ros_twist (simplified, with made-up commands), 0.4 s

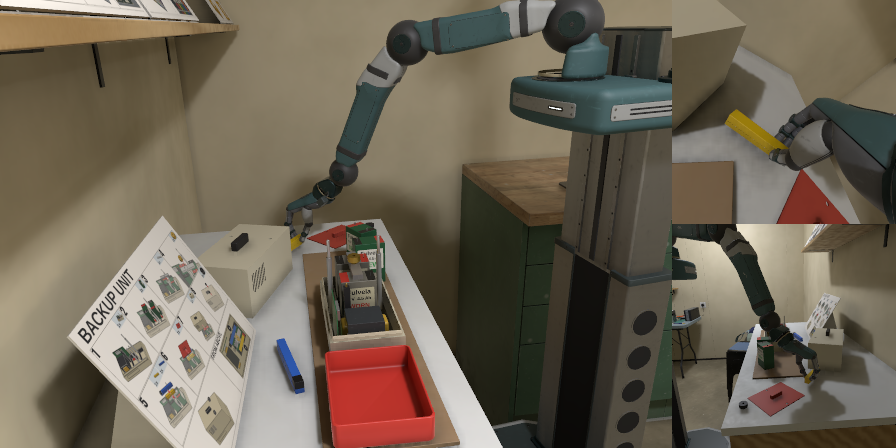R 587 -389 38, 14 -3 -99, 73 -68 12, 11, tips 15 34 124, 21 60 125, 5 60 125. Camera 785 1007 587, -20 -92 -35, -97 23 -5

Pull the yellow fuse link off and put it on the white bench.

twist: {linear: {x: -0.003, y: 0.001, z: -0.027}, angular: {x: 0.00, y: 0.00, z: 0.00}}
gripper: {position: 0.000}
thumb: {thumb_x: 0.000, thumb_y: 0.000, thumb_z: 0.000}
index: {index_x: 0.000, index_y: 0.000, index_z: 0.000}
middle: {middle_x: 0.000, middle_y: 0.000, middle_z: 0.000}
